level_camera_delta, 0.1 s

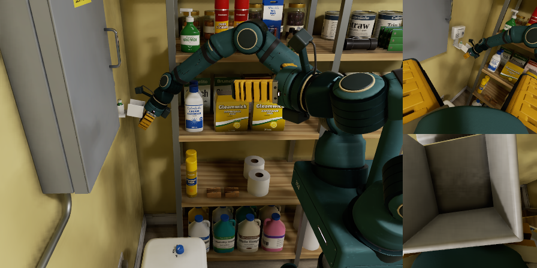R -224 534 1100, -58 82 -1, -2 0 100, 15. L 107 187 572, -59 8 81, 80 -7 59, 87. Camera 1546, 0 47 88, 100 0 0

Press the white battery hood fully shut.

R503481500500500500498 L501500500500500500501
